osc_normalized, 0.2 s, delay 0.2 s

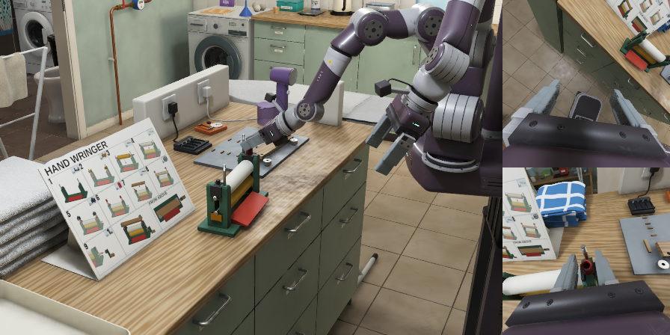R 598 -96 177, 82 -14 -56, -18 -98 0, 34. L 232 377 364, 49 -5 -87, 20 -97 16, 94. Base. Camera 272 1551 836, 17 -90 -40, -98 -19 0

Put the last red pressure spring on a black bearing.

[-0.072, -0.003, 0.053, -0.002, -0.001, -0.019, 0.29, 0.000, 0.000, 0.000, 0.000, 0.000, 0.000, -1.00, 0.000, 0.000, 0.000]
